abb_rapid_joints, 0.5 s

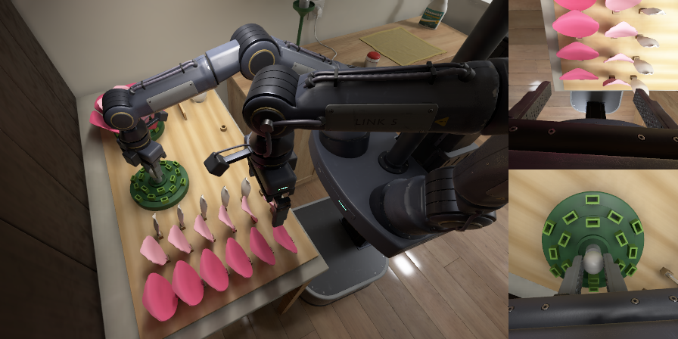R joints -10 64 -22 40 -1 78 140, 665 -200 95, -1 0 -100, -64 77 1, 26. L joints -30 25 -2 87 -17 78 34, 440 69 256, 0 0 -100, 0 -100 0, 110. Torso joints 501. Base. Camera 558 297 684, -22 -55 -80, -93 36 2
T_ROB_R: MoveAbsJ [-10.0,64.4,-21.7,40.1,-0.6,77.7,140.4], vmax, fine, tool0;
T_ROB_R: g_MoveTo 25.8;
T_ROB_L: MoveAbsJ [-30.1,25.1,-1.6,87.2,-17.2,78.1,33.7], vmax, fine, tool0;
T_ROB_L: g_MoveTo 110.0;
Set_torso [501.5];
Set_base [0.0,0.0,0.0];

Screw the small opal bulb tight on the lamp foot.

T_ROB_R: MoveAbsJ [-10.1,63.9,-21.7,40.9,-0.5,76.7,140.4], vmax, fine, tool0;
T_ROB_R: g_MoveTo 45.8;
T_ROB_L: MoveAbsJ [-30.2,25.1,-1.6,87.2,-17.2,78.1,33.8], vmax, fine, tool0;
